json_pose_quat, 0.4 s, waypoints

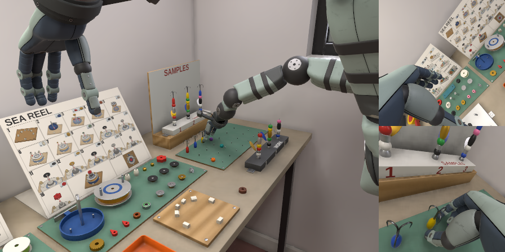R 719 -233 808, 36 21 -91, 51 -86 0, 16, tips 13 20 104, 13 59 106, 5 37 62, -8 34 55. L 435 505 1197, -1 0 -100, -100 0 1, 81, tips 13 10 103, 18 -89 104, 3 -89 105, -11 -90 102. Base. Camera 107 697 1294, 56 -75 -36, -81 -59 -3
{"right": {"position": [0.719, -0.233, 0.808], "rotation": [0.056, -0.943, -0.257, -0.207], "gripper": 0.016, "thumb": [0.013, 0.020, 0.104], "index": [0.013, 0.059, 0.106], "middle": [0.005, 0.037, 0.062], "ring": [-0.008, 0.034, 0.055]}, "left": {"position": [0.435, 0.505, 1.197], "rotation": [0.002, 0.707, -0.707, -0.003], "gripper": 0.081, "thumb": [0.013, 0.010, 0.103], "index": [0.018, -0.089, 0.104], "middle": [0.003, -0.089, 0.105], "ring": [-0.011, -0.090, 0.102]}, "base": [0.000, 0.000, 0.000]}

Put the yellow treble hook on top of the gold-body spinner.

{"right": {"position": [0.724, -0.231, 0.803], "rotation": [0.054, -0.942, -0.257, -0.210], "index": [0.012, 0.059, 0.105]}}
